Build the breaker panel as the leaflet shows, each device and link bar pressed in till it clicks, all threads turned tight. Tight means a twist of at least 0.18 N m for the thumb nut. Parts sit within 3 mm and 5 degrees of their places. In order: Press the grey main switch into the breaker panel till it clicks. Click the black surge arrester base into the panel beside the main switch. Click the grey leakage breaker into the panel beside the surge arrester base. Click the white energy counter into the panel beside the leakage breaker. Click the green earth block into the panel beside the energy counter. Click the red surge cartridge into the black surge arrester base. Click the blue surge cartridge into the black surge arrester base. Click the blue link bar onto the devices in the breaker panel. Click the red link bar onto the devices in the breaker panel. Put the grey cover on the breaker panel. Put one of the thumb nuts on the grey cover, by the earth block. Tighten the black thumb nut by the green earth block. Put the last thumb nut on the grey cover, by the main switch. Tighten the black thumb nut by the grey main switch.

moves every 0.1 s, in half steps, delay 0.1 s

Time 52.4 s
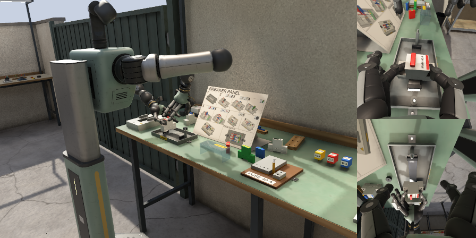C517 R495617638477595522430499428104t500438645i523602629m500560647r477602629e542537556 L476634663556550434424500435038t500529644i523421645m500474646r477421645e364569720

L493528507
L494522503
L498518498
L500514498502500498500
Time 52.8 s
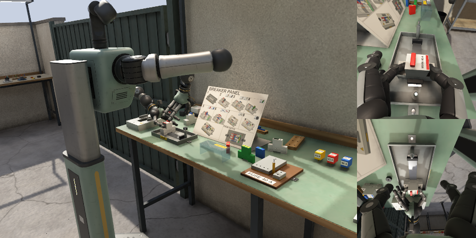C517 R495617638477595522430499428104t500438645i523602629m500560647r477602629e542537556 L474640665556550434424500435038t500529644i523421645m500474646r477421645e364571719

L498512498
L498518498
L498524498
L498528498
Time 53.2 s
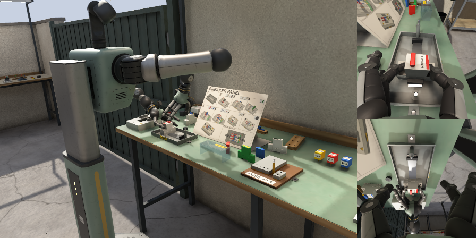C517 R495617638477595522430499428104t500438645i523602629m500560647r477602629e542537557 L475641665557549434424501435038t500529644i523421645m500474646r477421645e364572718

hold
L498528500
hold
hold
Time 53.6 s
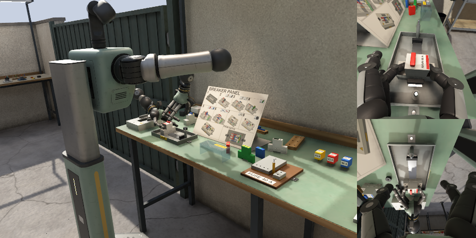C517 R495617638477595522430499428104t500438645i523602629m500560647r477602629e542537557 L475641665557548433424501436038t500529644i523421645m500474645r477421645e364573718

L498516498
L498508498
L498500498
L500492496502500502500
L500492496
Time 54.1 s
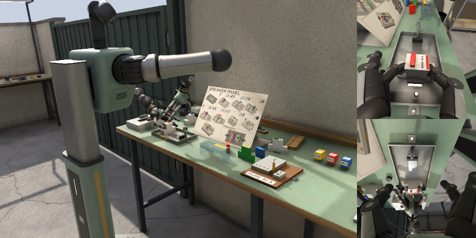C517 R495617638477595522430499428104t500438645i523602629m500560647r477602629e542537557 L474641665556549434424500435038t500529644i523421645m500474646r477421645e364573718

hold
hold
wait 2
L500496498t500481495m500528490
L500498498500502500500t500499500m500501500
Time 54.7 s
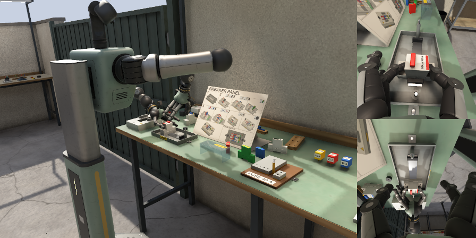C517 R495617639477595522430499428104t500438645i523602629m500560647r477602629e542537556 L474641665556550434424501435038t500529644i523421645m500474646r477421645e364572719

Lt500501500m500500501
L500498496500500500500m500499500
L500498496500498500500t500500499
L498498498t500500499m500500499
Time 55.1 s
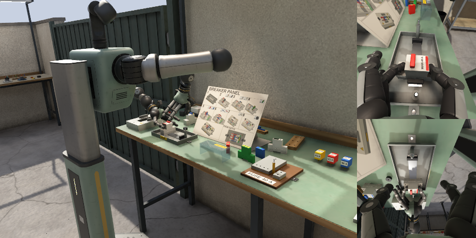C517 R495617638477595522430499428104t500438645i523602629m500560647r477602629e542537556 L475640665556550434424501436043t500531644i523421645m500471647r477421645e364572719

Lt500504500i500498499m500496500r500498499
Lt500509501i500488493m500492500r500488493
Lt500509501i500483490m500492500r500483490
Lt500505501i500482488m500495500r500482488
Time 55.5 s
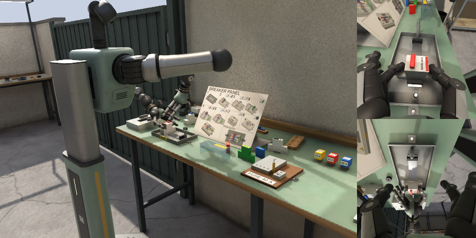C517 R495617638477595522430499428104t500438645i523602629m500560647r477602629e542537556 L475640665556550434424501435052t500536644i523416642m500466646r477416642e364572719

Li500487491r500487491
Li500492493r500492493
L498500500i500495496r500495496
Li500498498r500498498
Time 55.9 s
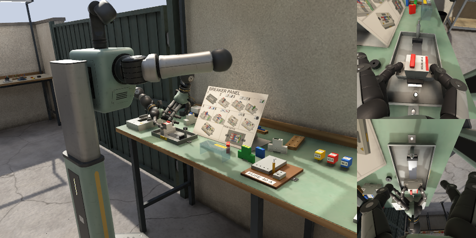C517 R495617638477595522430499428104t500438645i523602629m500560647r477602629e542537556 L475640665556550434424501435058t500539645i523400631m500463646r477400631e364572719

Li500496497r500496497
L498500498
Li500498498r500498498
hold
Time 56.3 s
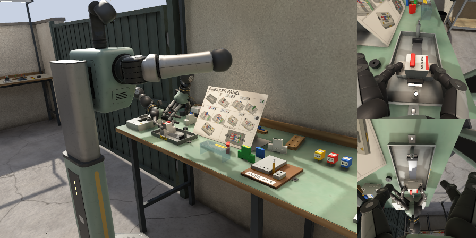C517 R495617638477595522430499428104t500438645i523602629m500560647r477602629e542537556 L474641665556550434424501435058t500539645i523398629m500463646r477398629e363572719

L498484498
L498460498e495480507
L492436505e487468509
L481422514e471460509
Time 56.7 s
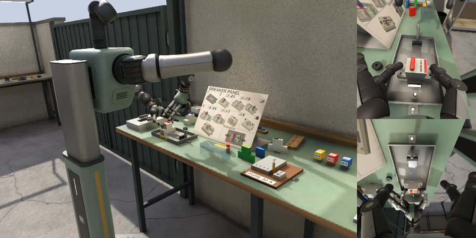C517 R495617638477595522430499428104t500438645i523602629m500560647r477602629e542537556 L474635665556550434424501435058t500539645i523397629m500463646r477397629e363570719

L462428527e456456506
L442446543
L428464554
L425474559
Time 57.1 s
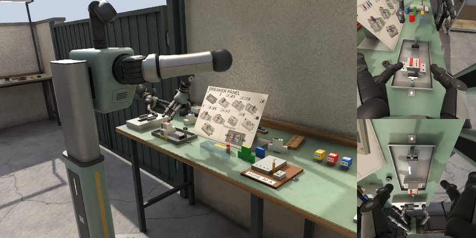C517 R495617638477595522430499428104t500438645i523602629m500560647r477602629e542537556 L465622673557550435424501435058t500539645i523397629m500463646r477397629e352561720

L427478557
L429480556
L440484545
L457488532
